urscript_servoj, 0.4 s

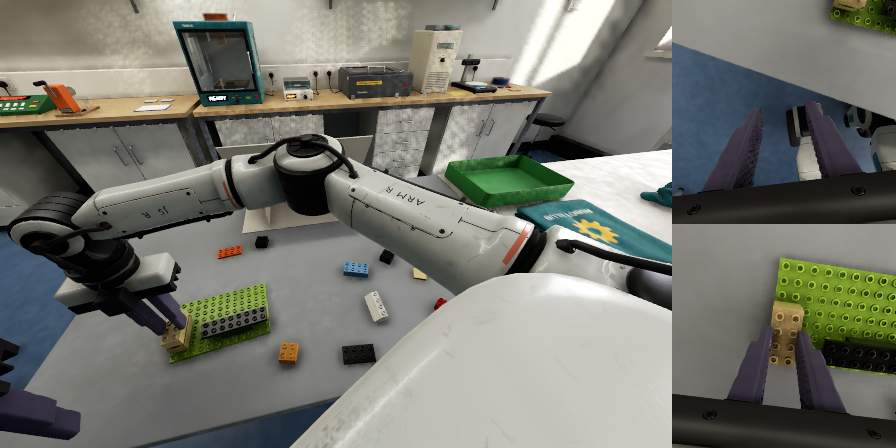R joints 92 -5 -98 62 -84 84 88, 491 72 60, 0 0 -100, -36 -93 0, 25. L joints 121 49 -111 124 -72 82 -110, 358 188 153, 1 0 -100, 0 -100 0, 45. Torso joints 295. Base. Head -39 41. Camera 131 -54 492, 59 -47 -66, -63 -78 0
servoj([1.6091, -0.0914, -1.7145, 1.0807, -1.4680, 1.4590, 1.5294]) # right
rq_move(206) # right
servoj([2.1090, 0.8528, -1.9301, 2.1628, -1.2527, 1.4306, -1.9176]) # left
rq_move(166) # left
set_torso([0.295])
set_base([0.000, 0.000, 0.0000])
set_head([-0.6787, 0.7197])

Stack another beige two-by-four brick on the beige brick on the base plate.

servoj([1.6255, -0.0853, -1.7061, 1.0979, -1.4567, 1.4719, 1.5449]) # right
rq_move(255) # right
servoj([2.1133, 0.8530, -1.9271, 2.1621, -1.2477, 1.4343, -1.9181]) # left
set_torso([0.294])
set_base([0.000, 0.000, 0.0004])
